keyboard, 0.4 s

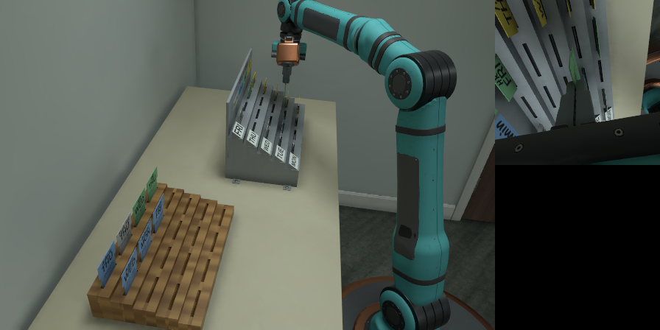R 155 582 1337, -2 99 -14, 99 0 -15, 0. Base. Camera 812, 2 58 82, 100 -4 0

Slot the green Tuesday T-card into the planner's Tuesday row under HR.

> d4 f35 w2
